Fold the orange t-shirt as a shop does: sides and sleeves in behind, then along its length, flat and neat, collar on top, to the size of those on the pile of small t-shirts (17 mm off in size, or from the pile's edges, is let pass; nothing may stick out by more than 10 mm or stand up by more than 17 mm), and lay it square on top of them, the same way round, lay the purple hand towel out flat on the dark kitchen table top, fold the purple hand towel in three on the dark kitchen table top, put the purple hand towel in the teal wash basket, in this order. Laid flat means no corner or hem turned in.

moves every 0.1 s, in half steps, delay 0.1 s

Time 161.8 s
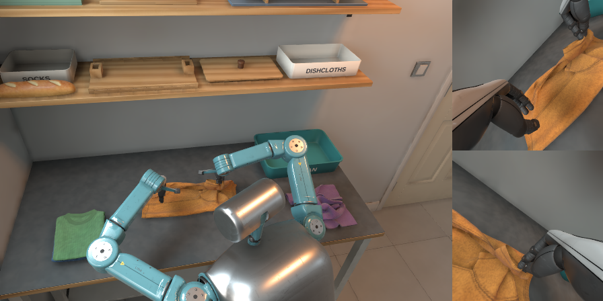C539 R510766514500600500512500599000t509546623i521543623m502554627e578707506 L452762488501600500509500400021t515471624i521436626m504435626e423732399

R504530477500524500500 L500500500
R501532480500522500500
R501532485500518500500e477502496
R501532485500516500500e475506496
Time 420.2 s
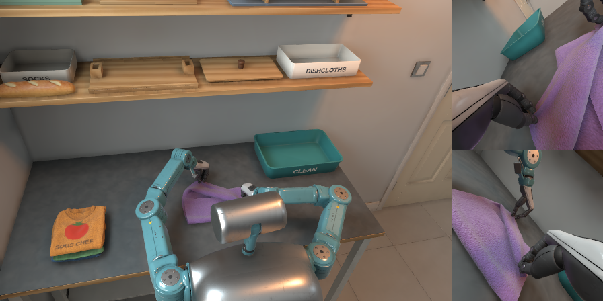C539 R539776498495598520455480587000t513542624i521545624m504553627e625744477 L490783535499600500432500427000t515462625i523447626m503447626e448747453

hold
L497508499
hold
L497506499
hold
hold
L499508498
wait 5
R498490507 L493498498499494498500
R497478516498500501500 L490488497499488498500
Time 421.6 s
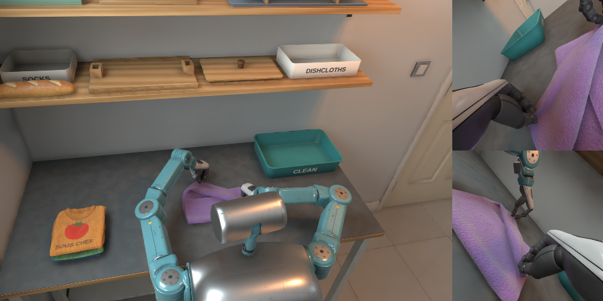C539 R539776498496598519455481587000t513542624i521545624m504553627e625744477 L489783535499600500432500426000t515461625i523447626m503447626e447747452

R496472518 L486480497501484497500
R497472520 L486476497501484497500
R495472521497500499500 L486474497501482497500
R494472524 L486472497500482500500
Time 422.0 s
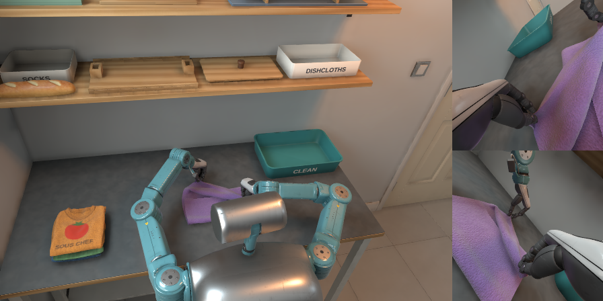C539 R538771502495598519455481587000t513542624i521545624m504553627e624742478 L487779534501600501440501420000t516461625i523447626m503447626e444746451

R493472528497500499500 L483468494500480500500
R494472530 L479466491502478499500
R493474532497500499500 L479466489502478499500
R493476532 L480466486502478499500
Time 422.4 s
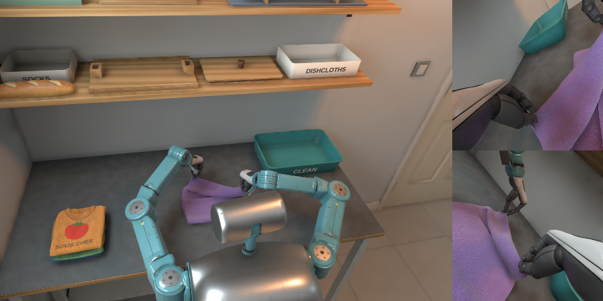C539 R537765508496599517455483588000t513542624i521545624m504553627e622739478 L483773533501600502453502412000t515461625i523447626m503447626e440743449

R493480534498500501500 L479466484502478499500
R492482535496500500500 L480468482502478499500
R492484537 L480472480502478499500
R493486534497500499500e489490504 L479474478502478499500
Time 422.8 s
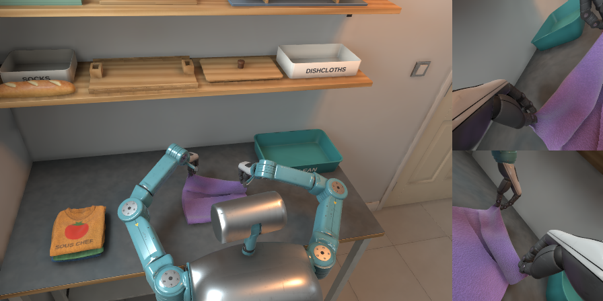C539 R535760515497599514455486588000t513542624i521545624m504553627e618737480 L479766529501600504468504405000t515461625i523447626m503447626e434740446

R493490534e486488503 L483476476502478499500e477482483
R493492534498500501500 L485480478502478499500
R493494534496500500500 L490482478502478499500
R493496532 L494486477502480499500
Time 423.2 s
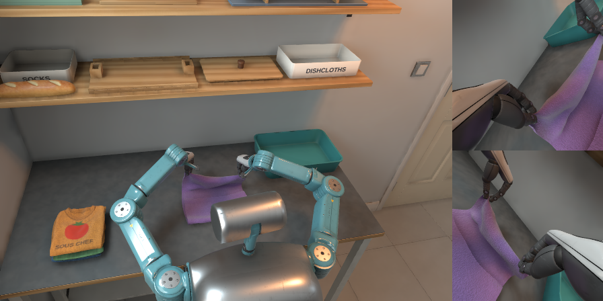C539 R534757523497599511455489589000t513542624i521545624m504553627e614735481 L475760524501600506486506401000t515461625i523447626m503447626e429736441

R493498532497500499500 L494488479502482499500
R493498528 L497490480502482499500
R495498527498500501500 L496492482501484502500
R496500525498500501500 L496494484501486502500
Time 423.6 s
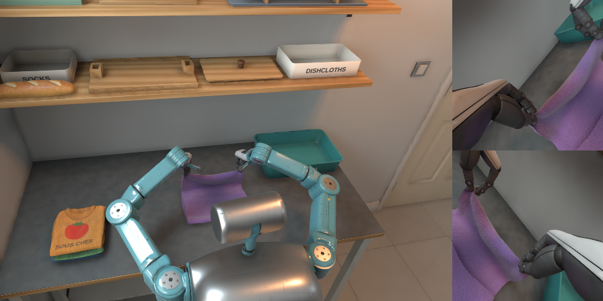C539 R532757529498600509455491589000t513542624i521545624m504553627e611735482 L474757520501600508499508400000t515461625i523447626m503447626e427735440

R497500514 L499496492500492500500
hold
R500500500500500500500
L500500500500500500500
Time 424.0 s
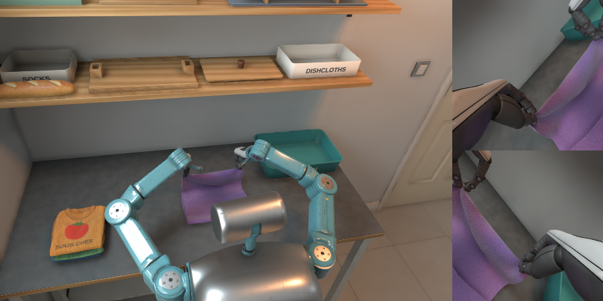C539 R531757532498600508455492589000t513542624i521545624m504553627e609735482 L474757518500600508505508400000t514461625i523447626m503447626e427734439

hold
hold
R503500486 L501500487
R507500472502500499500 L503502473503500501500
R508500463504500500500 L505502466504500500500
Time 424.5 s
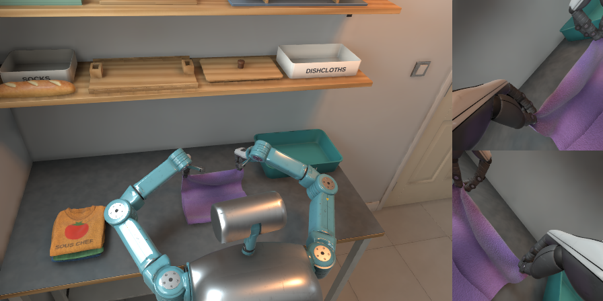C539 R532757530498600508455492589000t513542624i521545624m504553627e609735482 L474757516500600509505509400000t514461625i523447626m503447626e426734439

R509502460 L504502464504500500500
R510506458503500501500 L505504462504500500500
R509508456504500500500e527498492 L506506457504500499500e480500480
R509512454504500500500 L509512454504500499500e480500480
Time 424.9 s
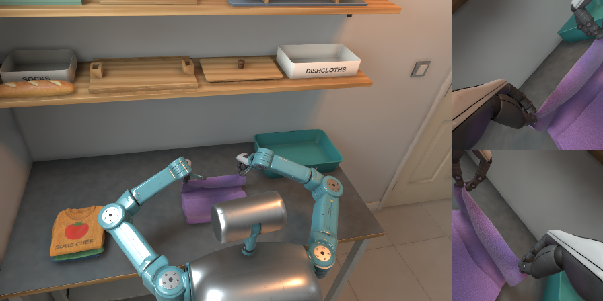C539 R534758521497599512455488588000t513542624i521545624m504553627e616735480 L475758507500599513505513401000t515461625i523447626m503447626e421735434

R511514453504500500500 L511514453504500500500
R511518455 L511518453
R509522456503500501500 L509522456503500501500
R508528459503500501500 L508528459504500500500
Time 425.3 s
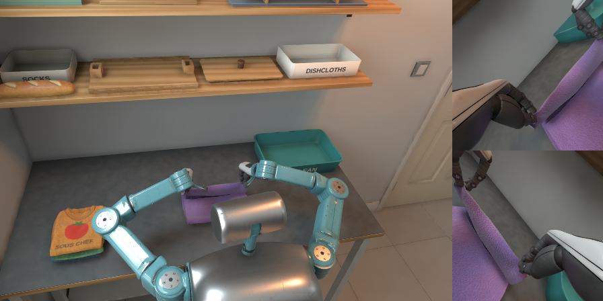C539 R536761511496599515455485588000t513542624i521545624m504553627e620737479 L478761497499599516505516401000t515461625i523447626m503447626e417737430

R509530460504500500500 L510532462
R508532465 L508534465502500499500
R507534468502500499500 L507532468502500499500
R507532472 L504532471502500499500
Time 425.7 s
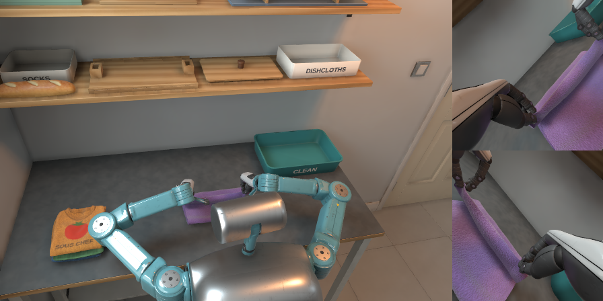C539 R538768503496598518455482588000t513542624i521545624m504553627e623741478 L479768490499598519505519402000t515461625i523447626m503447626e415741428

R506532475500500500500 L506532475
R505530479 L505530479502500499500
R504528482503500501500 L504528482e495508493
R502516489 L502518489
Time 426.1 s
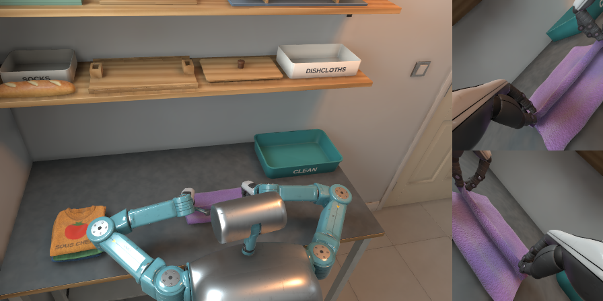C539 R539775498495598519456481587000t513542624i521545624m504553627e625744477 L480775485500598520505520402000t515461625i523447626m503447626e413744426

hold
hold
hold
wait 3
R499504498497500499500 L501504497
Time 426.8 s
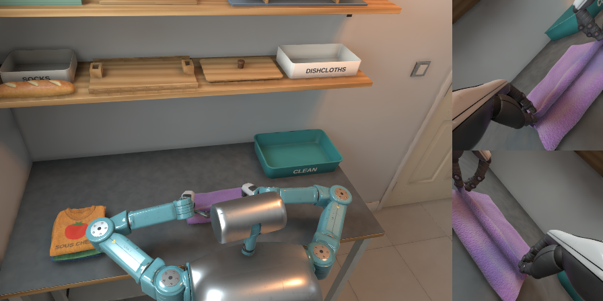C539 R540775498495598519456480587000t513542624i521545624m504553627e625745477 L481776485500598520505520402000t515461625i523447626m503447626e413744426

R500508496 L502508495498500501500
R502512493496500500500 L502510495494500502500
R504512492496500500500e503496497 L502510495494500500500
R504510494495500498500 L502510493496500500500
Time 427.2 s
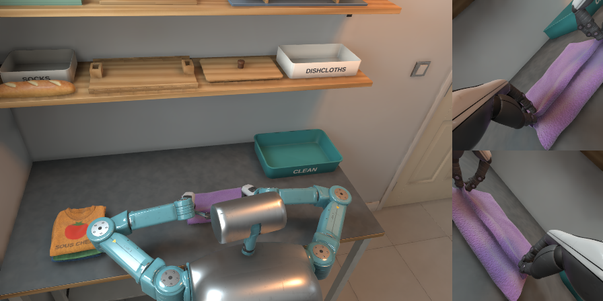C539 R540777497496598517455483588000t513542624i521545624m504553627e625745477 L481777484499598518505518402000t515461625i523447626m503447626e413744426

R502508495495498498500 L502510493496500500500
hold
R500502500
hold
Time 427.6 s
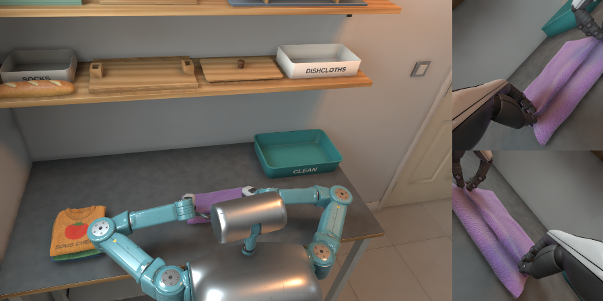C539 R540779496497599514455486588000t513542624i521545624m504553627e626745477 L481779483500599515505515401000t514461625i523447626m503447626e414745426

hold
Rt506535482 Li497512495
Rt504522490i499493497m500493495 Lt502488495i498504497m501500498
R500498500t502497498i501514502m499511499 L500498500t501507499i499489500m501487500
R500498500498500501500t502482500i501526502m500518499 Lt501521500i500480500m501479500
R500498500t502476501i500524501m500522499 L500498500498500501500t501524500i500479500
R500498500t500479501i499521499m500514499 L500498500t500516500m500488500
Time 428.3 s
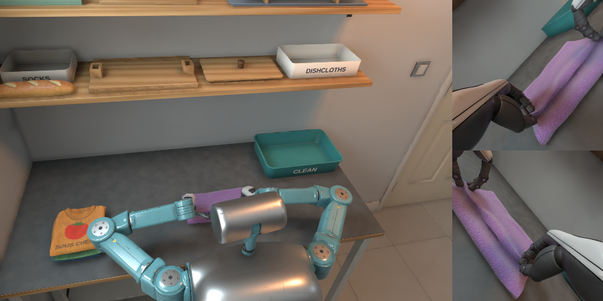C539 R540778496497599514455486588007t515538623i522557626m504563626e626744477 L481778482500599515505515401016t515467624i521437625m504435626e414745426

Ri498513499 L500496500i500495500m500495500
R500498500t500496500i499505500m500501500 Lt500501500
R500498500497500499500 L500498500497500499500
R500496500i500498500 L500498500
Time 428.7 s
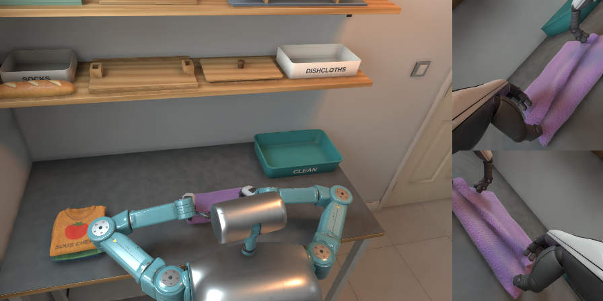C539 R540778496497599514455486588044t515518624i521578625m504577625e626744477 L481778482499599514505515401044t515483624i521423625m504424626e414744427

R501492497i500499500 L501492497
R502486493 L502486493
R501482491 L503482490
R499480492 L505482492
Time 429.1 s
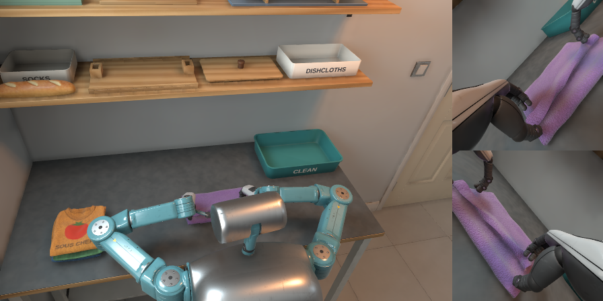C539 R541776495497599512455488588044t515517624i521576625m504577625e625743477 L482776481500599513505513401044t515483624i521424625m504423626e414743427

R499478492 L506480493
R499478492 L507478495
R499478492 L508476497501502502500
R498476494 L509476497499504503500
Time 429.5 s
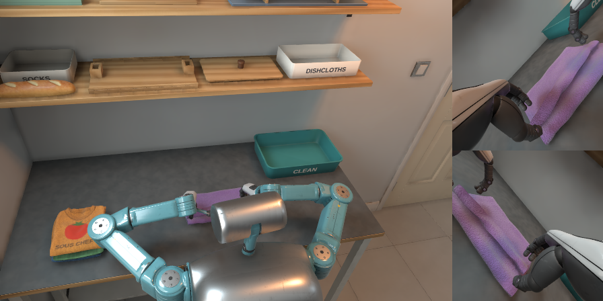C539 R540772493497599512455488588044t515517624i521576625m504577625e625741477 L483772480500599513505513401044t515483624i521424625m504423626e415741428

R493476494 L512476498499506503500
R492478495 L510478498
R492478496 L510480498501504502500
R490480497 L510480498501504502500
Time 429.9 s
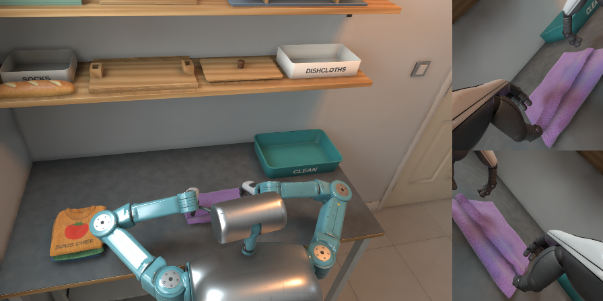C539 R539767492497599512454488588044t515517624i521576625m504577625e623738478 L485767480499599513502513401044t515483624i521424625m504423626e416738430

R490482497 L510480498501504502500
R491484499 L508484499499504503500
L506492500
hold
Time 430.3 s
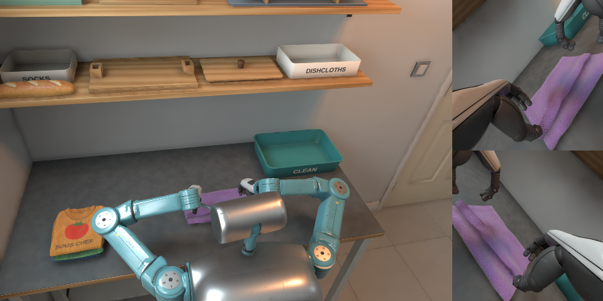C539 R537762491497599512455488588044t515517624i521576625m504577625e620735479 L487763479497599513498513401044t515483624i521424625m504423626e418735431

R500500500
hold
L499500503
R497500510493500498500 L497500510493500498500
R495502521487500499500 L494502519486500497500
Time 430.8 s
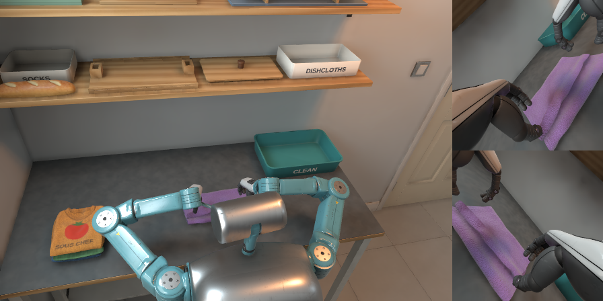C539 R537762492498599511455489588044t515517624i521576625m504577625e620735479 L487762480497599511498511401044t515483624i521424625m504423626e418735432

R493504528484500497500 L494502525483500495500
R494504530482500496500 L495504527483500495500e507496506
R494506530479500495500 L494506530481500494500
R493508532479500495500 L493508532479500495500
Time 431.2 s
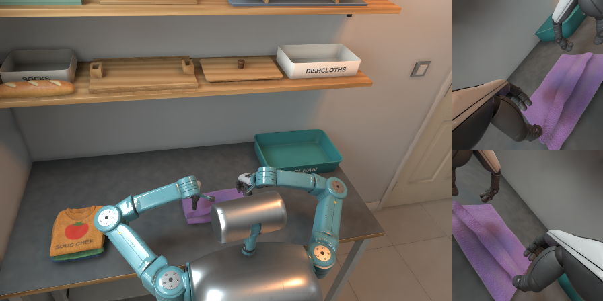C539 R536763498501600497454503589044t515517624i521576625m504577625e617736480 L486763485501600498498498400044t515483624i521424625m504423626e420735433

R493510532479500495500 L493512532477500496500
R493512532479500495500 L493514532477500496500
R493514532477500496500 L493514532477500496500
R493518534477502496500e475500507 L493516532479500495500
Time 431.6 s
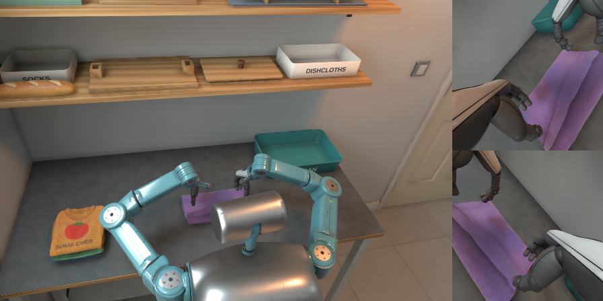C539 R534766504505598480455520587044t515517624i521576625m504577625e612737482 L484766492505598480498480402044t515483624i521424625m504423626e424736437

R493524534479502495500 L493524532479500495500
R493528532479500495500 L493530532479500495500
R494534525482500496500 L494532525482500496500
R497534514484500497500 L497532514484500497500
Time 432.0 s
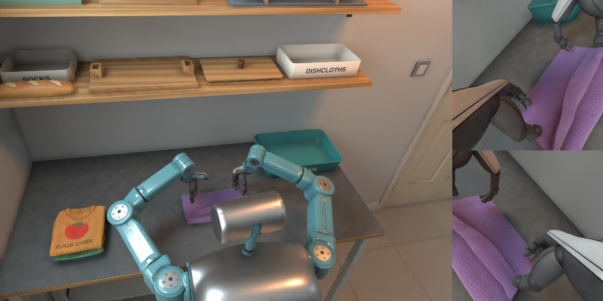C539 R533772510508593464456535583044t515517624i521576625m504577625e606739483 L483772498508593465497465406044t515483624i521424625m504423626e429739442

R499530498490500497500 L501530497490500497500
R503526486495500498500 L503528486495500498500
R506516481 L504516482
R506506481 L504506482
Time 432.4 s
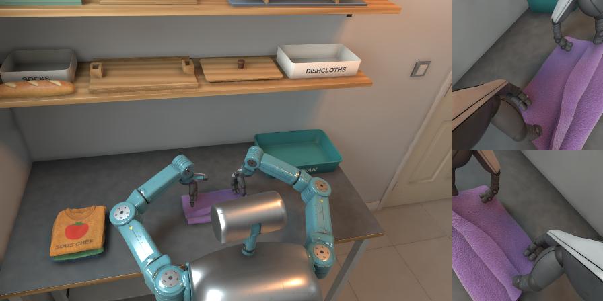C539 R533777508509591459457540581044t515517624i521576625m504577625e605741483 L483777496510591460496460408044t515483624i521424625m504423626e429741442

R504502482 L504502482
R504500482 L505502479
R505500479 L505500479
R504500477 L504500477
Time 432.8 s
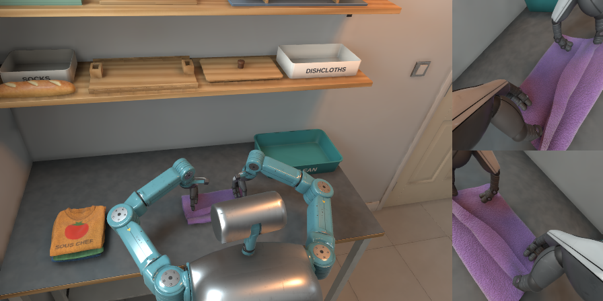C539 R534777504509591460457540581044t515517624i521576625m504577625e608742483 L484777492510591460496461408044t515483624i521424625m504423626e426743440

R504500477 L504500477
R504500477 L506500475e491494493
R506498475 L506498475
R507498474 L506498475m500501500
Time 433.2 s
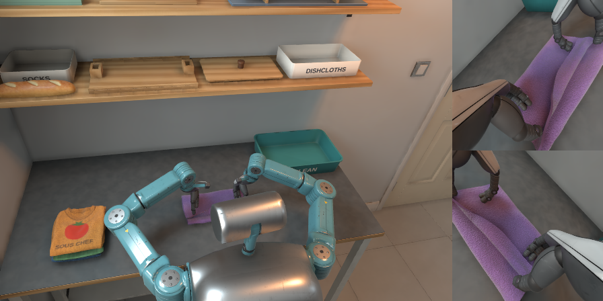C539 R535777499509591460457540581044t515517624i521576625m504577625e610743483 L485777487510591460496461408044t515483624i521424625m504423626e425742439

R506498475 L506498475
R505498473e511492496 L506498475
R505496473 L505496473
R507494474 L505496473
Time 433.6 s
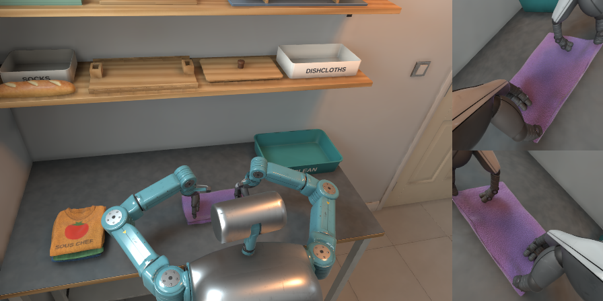C539 R537776493509591460457540581044t515517624i521576625m504577625e613742482 L487777481510591461496461408044t515483624i521424625m504424626e423742437

R506494475 L506496475
R506494475 L507494474
R506494475 L506492475
R506494475 L506494475
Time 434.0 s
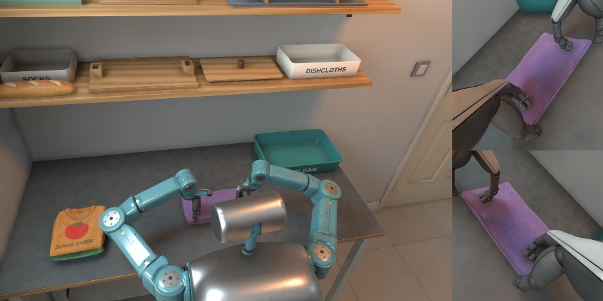C539 R538775487509591460457540581044t515517624i521576625m504577625e615741481 L488775475510591460496461408044t515483624i521424625m504424626e421741435

R506496475 L506496475
R506496476 L506496476
R504496477 L504496477
R504496477 L505496479
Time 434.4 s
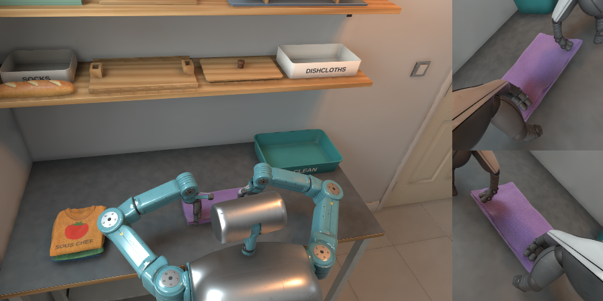C539 R539774483509591460457540581044t515517624i521576625m504577625e616741481 L489775470510591460496461408044t515483624i521424625m504424626e421741434

R505496479501500502500 L505496479501500502500
R506494481503500501500 L505494479
R504494482 L504494482502500499500
R503494484502500499500 L503494484502500499500
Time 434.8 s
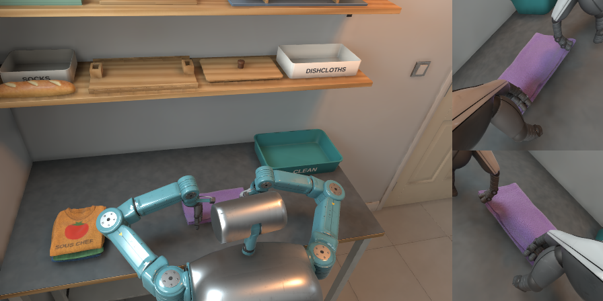C539 R540773478509592461457539581044t515517624i521576625m504577625e617740480 L490774465509592461496462408044t515483624i521424625m504424626e420740434

R500484489507500502500 L503484490507500502500
R500472496511500502500 L501470497512500504500
R500470500516500503500 L499470498514500503500
R499476503517500505500 L500476500516500503500
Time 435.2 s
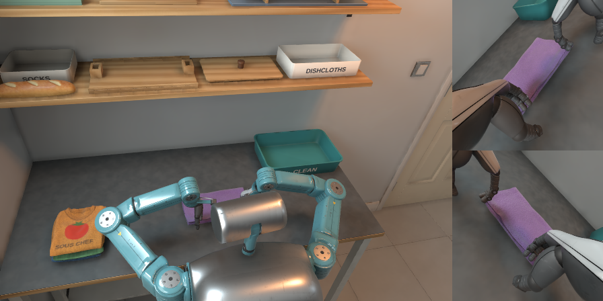C539 R541769477508594467456533584044t515517624i521576625m504577625e618738480 L491769464508594467497467406044t515483624i521424625m504424626e420738433

R498484505518500504500 L500482506518500504500
R497488510518500504500 L499486513521500505500
R495490517520500503500 L497490520521500505500e499488496
R494492524521500505500 L498494524518500504500e499490498
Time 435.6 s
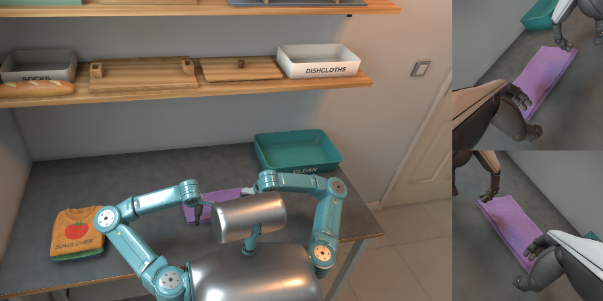C539 R540766479504598482456518588044t515517624i521576625m504577625e618735480 L490766467504598483498483402044t515483624i521424625m504424626e419735432

R491496527518498504500e502494499 L498496529518500504500
R490498529517500505500 L497496531518500504500
R490496529517500505500 L497498531517500505500
R491498527514500503500 L497500531514500503500
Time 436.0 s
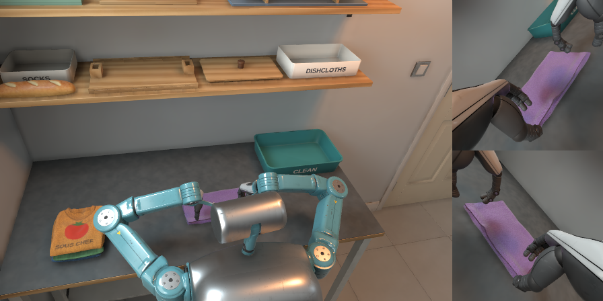C539 R537765486501600495455505589044t515517624i521576625m504577625e618735479 L489765474501600496498496400043t515483624i521424625m504424626e419734433

R494500517509500501500 L499500520509500501500
hold
hold
hold
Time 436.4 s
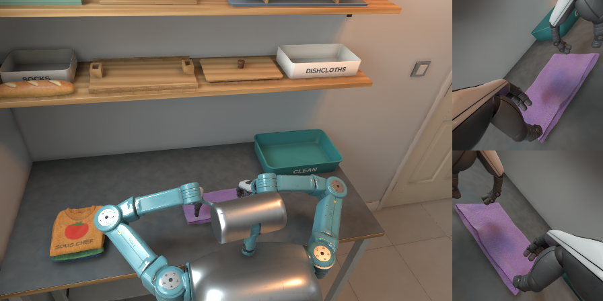C539 R537765488500600499455501589044t515517624i521576625m504577625e618735480 L489765477501600500498500400043t515483624i521424625m504424626e420735433

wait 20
R497510499503500501500t500503500i500497500m500497500 L502508499503500501500t500497500i500503500m500502500
R494518496507500502500t500507499i500495499m500498499 L504518499507500502500t500495499m500502499
R493524494509500501500t500502500i500498500m500498500 L506524498509500501500t500498500m500502500
R493526494509500501500t500506499i500496500m500498500 L507526495509500501500
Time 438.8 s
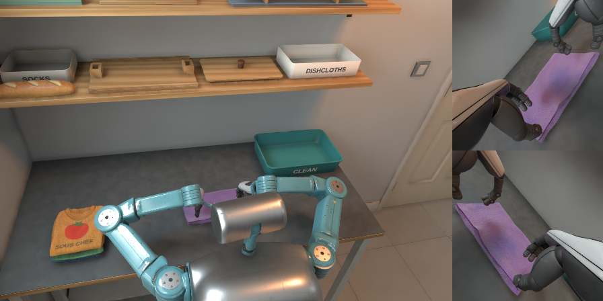C539 R536767488500600501455499589039t515520624i521574625m504575625e618736480 L489767477500600502498502400039t515480624i521426625m504426625e420736433

R494528496510500503500t500498500i500501500m500499500 L507528495510500503500
R494528496510500503500i500501500 L507528495510500503500
R496528495510500503500 L503528497510500503500
R497530497510500503500 L501530497509500501500
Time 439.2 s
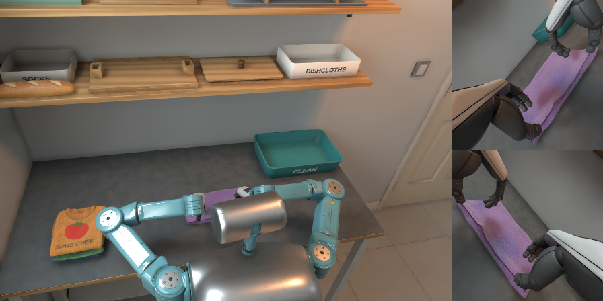C539 R534773487498600509455491589037t515521624i521573625m504573625e617740481 L491773476498600510498510400038t515480624i521427625m504427626e420740434

R499530498 L502528499
R500528500 L502528499503500501500
R500524500 L500524500
R500520500 L500522500
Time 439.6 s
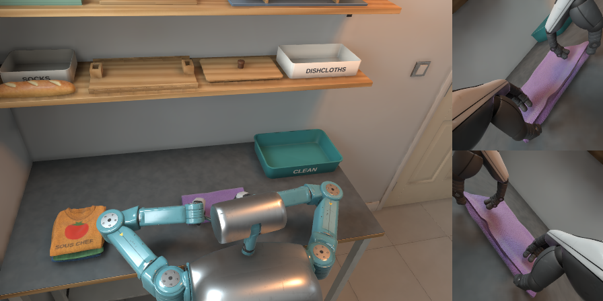C539 R534779487497599513455487588038t515520624i521573625m504573625e617743481 L491779476497599513498513401038t515480624i521427625m504427626e420743434

R500512500 L500512500e499500498
L500504500
hold
hold
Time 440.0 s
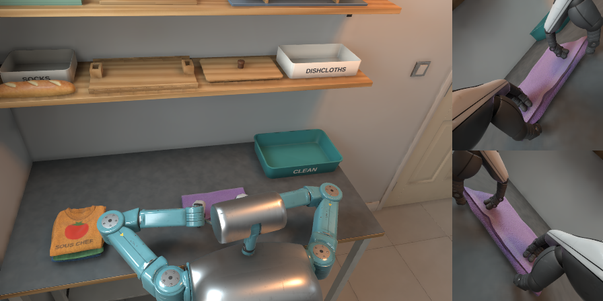C539 R534781487497599513455487588038t515520624i521573625m504573625e617745480 L491781476497599514498514401038t515480624i521427625m504427626e419744433

hold
R500502500 L500502500
R500504500
R500506500 L500504500
R500506500 L500504500
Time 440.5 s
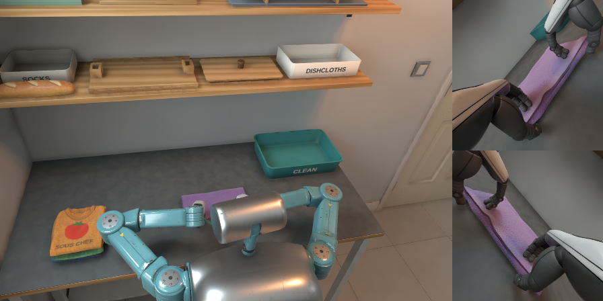C539 R534782487497599513455487588038t515520624i521573625m504573625e617746480 L491782476497599514498514401038t515480624i521427625m504427626e419744433

R501506502
R501506502m500501501
Ri500501500 L501502502m500499500
hold
